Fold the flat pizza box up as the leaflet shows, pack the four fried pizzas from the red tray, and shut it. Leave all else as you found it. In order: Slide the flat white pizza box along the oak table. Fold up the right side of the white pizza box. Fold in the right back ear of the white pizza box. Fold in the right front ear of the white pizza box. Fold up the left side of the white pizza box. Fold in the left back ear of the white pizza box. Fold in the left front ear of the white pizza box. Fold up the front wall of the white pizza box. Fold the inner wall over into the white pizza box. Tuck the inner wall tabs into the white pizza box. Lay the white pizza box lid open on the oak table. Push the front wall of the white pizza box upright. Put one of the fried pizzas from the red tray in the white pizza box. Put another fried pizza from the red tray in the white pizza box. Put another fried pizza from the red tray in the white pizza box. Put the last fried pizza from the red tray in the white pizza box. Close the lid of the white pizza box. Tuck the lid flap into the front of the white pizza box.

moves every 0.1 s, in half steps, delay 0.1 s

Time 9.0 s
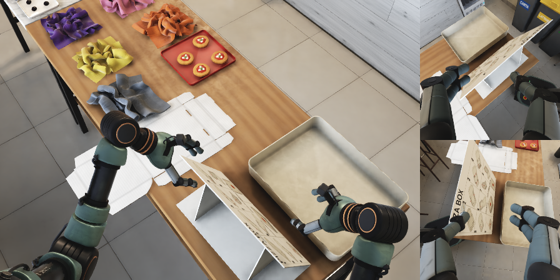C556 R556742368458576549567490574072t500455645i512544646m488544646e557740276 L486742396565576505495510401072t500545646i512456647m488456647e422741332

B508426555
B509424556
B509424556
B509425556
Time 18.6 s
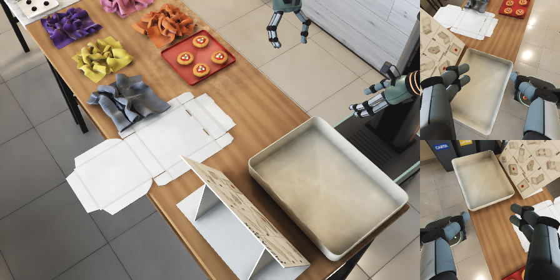C556 R558743509511576436404490472072t500455645i512544646m488544646e605740587 L602743449442576530556510583072t500545646i512456647m488456647e691741469

hold
hold
B501498500
B506492500
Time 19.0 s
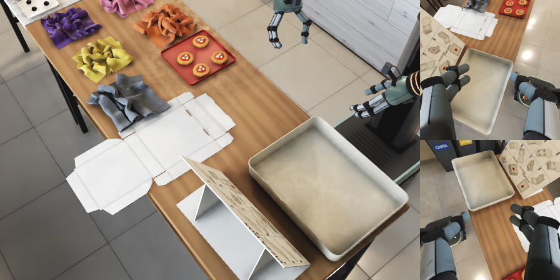C556 R558743509511576436404490472072t500455645i512544646m488544646e605740587 L602743449442576530556510583072t500545646i512456647m488456647e691741469

B512483500
B518473501
B523465501
B529459500
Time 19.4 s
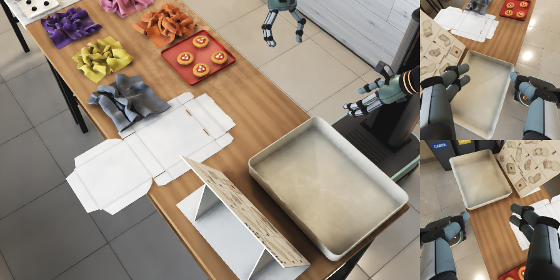C556 R552742511511577437405490472072t500455645i512544646m488544646e597740590 L596743450442576530555510583072t500545646i512456647m488456647e684740472

B533453500
B534450501
B536448501
B537446501
